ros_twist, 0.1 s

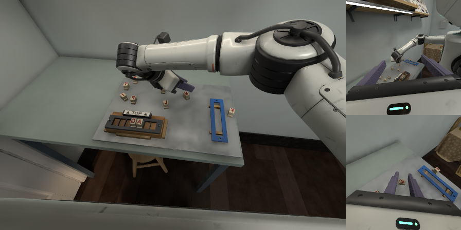R 558 -30 77, 44 -58 -68, -79 -61 0, 34. L 253 290 347, 55 -81 -18, -82 -57 6, 128. Base. Camera 144 4 443, 59 3 -80, 5 -100 0

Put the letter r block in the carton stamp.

right_twist: {linear: {x: -0.005, y: -0.001, z: -0.020}, angular: {x: 0.00, y: -0.03, z: -0.04}}
right_gripper: {position: 0.034}
left_twist: {linear: {x: 0.000, y: 0.000, z: 0.000}, angular: {x: 0.00, y: 0.00, z: 0.00}}
left_gripper: {position: 0.128}
cmd_vel: {linear: {x: 0.000, y: 0.000}, angular: {z: 0.00}}
